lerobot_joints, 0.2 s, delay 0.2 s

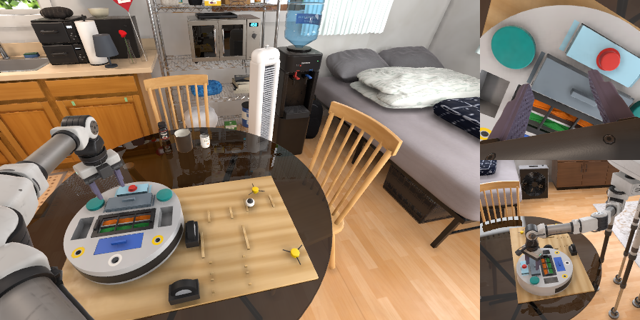R joints -44 100 102 60 76 85 -45, 879 164 142, 1 0 -100, 50 -87 0, 61. Torso joints 591. Base. Camera 250 -32 656, 73 -30 -61, -37 -93 0
{"j1.pos": -43.6, "j2.pos": 100.0, "j3.pos": 101.7, "j4.pos": 59.8, "j5.pos": 75.8, "j6.pos": 84.8, "j7.pos": -44.6, "grip.pos": 56, "t1.pos": 591.2, "forward.pos": 0.0, "left.pos": 0.0, "turn_left.pos": 0.0}

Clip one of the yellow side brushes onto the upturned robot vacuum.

{"j1.pos": -40.4, "j2.pos": 101.2, "j3.pos": 100.9, "j4.pos": 71.3, "j5.pos": 76.0, "j6.pos": 83.2, "j7.pos": -51.2, "grip.pos": 33, "t1.pos": 591.2, "forward.pos": 0.0, "left.pos": 0.0, "turn_left.pos": 0.0}
